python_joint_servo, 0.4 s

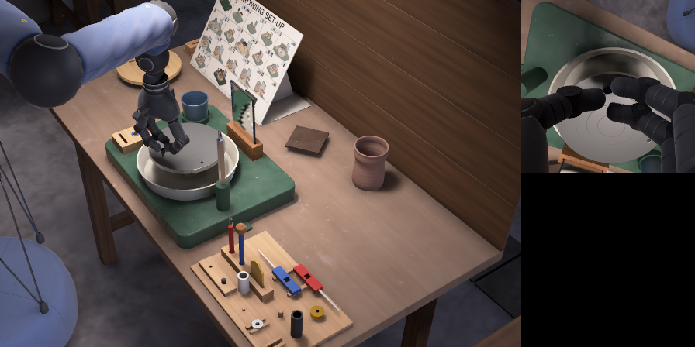R joints 88 86 -108 127 -74 -13 19, 461 -540 951, 1 -2 -100, -35 94 -2, 3, tips 0 -14 159, 15 12 161, -15 9 159. Torso joints 842. Base. Camera -138 -1871 2106, 42 63 -65, 83 -56 0
arm.servo_j([1.543, 1.503, -1.891, 2.217, -1.292, -0.235, 0.332])
arm.gripper.move(0.003)
arm.move_thumb(0.000, -0.014, 0.159)
arm.move_index(0.015, 0.012, 0.161)
arm.move_middle(-0.015, 0.009, 0.159)
torso.move(0.842)
base.move(0.000, 0.000, 0.000)

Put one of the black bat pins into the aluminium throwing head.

arm.servo_j([1.588, 1.298, -1.938, 2.199, -1.284, -0.223, 0.518])
arm.gripper.move(0.000)
arm.move_thumb(0.000, -0.012, 0.158)
arm.move_index(0.015, 0.008, 0.159)
